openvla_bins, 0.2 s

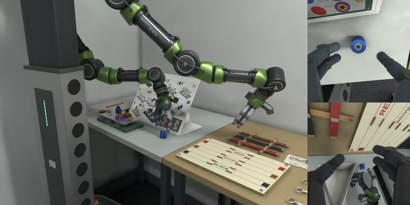R 368 85 1088, -56 79 26, -36 5 -93, 51, tips 0 -35 145, 12 33 146, -12 33 147. L 46 109 1196, -1 95 30, 49 26 -83, 65, tips 0 42 146, 12 -40 147, -12 -40 147. Base. Camera 500, -1 -96 -28

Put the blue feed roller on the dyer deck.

128 128 128 128 128 128 103 128 128 128 128 128 128 128 128 128 129 135 131 128 128 128 112 128 124 128 128 132 128 128 133 128 128 128 128
